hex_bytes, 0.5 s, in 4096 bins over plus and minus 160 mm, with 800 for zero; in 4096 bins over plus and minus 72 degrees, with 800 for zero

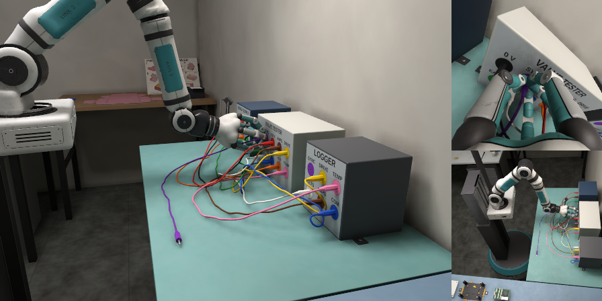R 108 281 1054, 92 29 25, 16 29 -94, 5, tips 0 -9 144, 7 -2 141, 5 8 143, -4 12 144, -11 -6 143. Base. Camera 393, 0 29 96, 100 1 0

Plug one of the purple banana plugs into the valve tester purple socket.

7C181675E7FB7EE7FDCFC80080080080080080080080080080080080080080080080B7FE800
